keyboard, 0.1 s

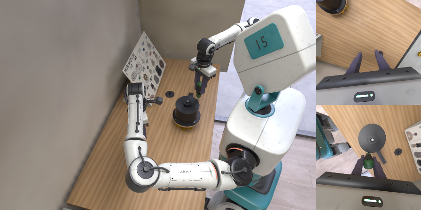R 186 820 818, 0 100 0, -59 0 81, 32. L -101 825 565, 0 100 0, 26 0 -96, 50. Base. Camera 1052, -3 75 66, 100 4 0

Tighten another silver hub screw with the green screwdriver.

R> e12 x32
